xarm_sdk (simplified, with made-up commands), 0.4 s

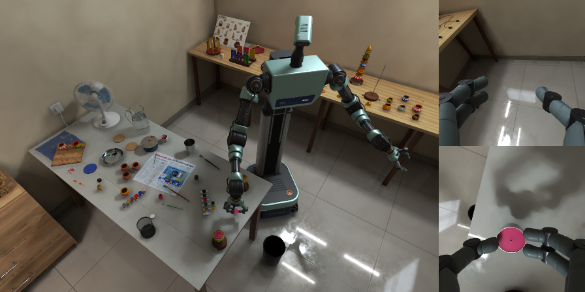R 544 -435 48, 0 0 -100, -37 -93 0, 30, tips 0 -25 130, 12 22 131, -12 21 131. L 480 596 157, 32 75 -59, 81 -54 -25, 66, tips 0 43 145, 12 -41 147, -12 -41 146. Base. Camera 1282 -606 1377, -69 9 -72, 17 99 -3
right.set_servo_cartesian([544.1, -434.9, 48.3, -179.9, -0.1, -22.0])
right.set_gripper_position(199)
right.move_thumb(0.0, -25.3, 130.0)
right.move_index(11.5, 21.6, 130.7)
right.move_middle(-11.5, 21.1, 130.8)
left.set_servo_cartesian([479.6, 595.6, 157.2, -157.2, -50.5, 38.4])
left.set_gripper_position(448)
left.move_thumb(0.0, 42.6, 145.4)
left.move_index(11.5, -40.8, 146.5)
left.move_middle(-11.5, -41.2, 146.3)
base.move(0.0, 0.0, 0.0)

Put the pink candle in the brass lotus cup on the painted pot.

right.set_servo_cartesian([479.3, -415.9, 93.4, -180.0, -0.3, -14.6])
right.set_gripper_position(99)
right.move_thumb(0.0, -18.2, 127.0)
right.move_index(11.5, 16.6, 128.7)
right.move_middle(-11.5, 16.4, 128.7)
left.set_servo_cartesian([479.4, 595.6, 157.3, -157.2, -50.5, 38.4])
left.move_thumb(0.0, 42.7, 145.3)
left.move_index(11.5, -41.1, 146.5)
left.move_middle(-11.5, -41.7, 146.7)
base.move(0.0, -0.1, 0.0)
